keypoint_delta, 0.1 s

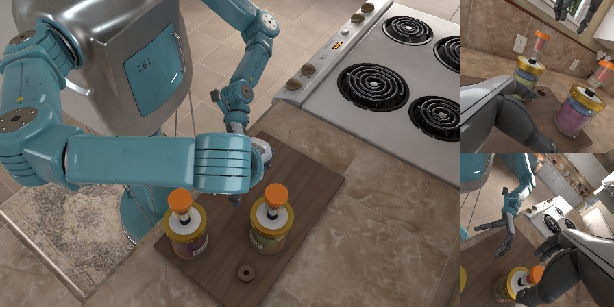R 29 530 325, 0 100 -2, 51 2 86, 67, tips 15 6 125, 21 88 125, 4 87 126. L -29 714 463, -60 42 -68, -75 0 66, 96, tips 15 12 123, 21 -101 126, 4 -106 125. Base. Camera 810, 0 80 59, 100 1 0

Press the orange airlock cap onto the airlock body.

done
